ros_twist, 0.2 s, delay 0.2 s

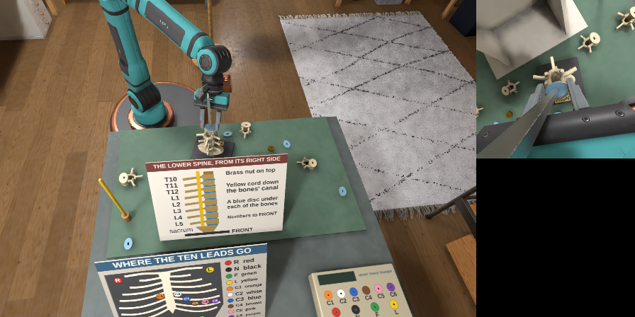R 206 594 203, 39 19 -90, 43 -90 -1, 40. Base. Camera 672 1024 989, -45 -29 -84, -60 80 4

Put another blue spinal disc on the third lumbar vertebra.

twist: {linear: {x: 0.000, y: 0.000, z: 0.000}, angular: {x: 0.00, y: 0.00, z: 0.00}}
gripper: {position: 0.062}
cmd_vel: {linear: {x: 0.000, y: 0.000}, angular: {z: 0.00}}
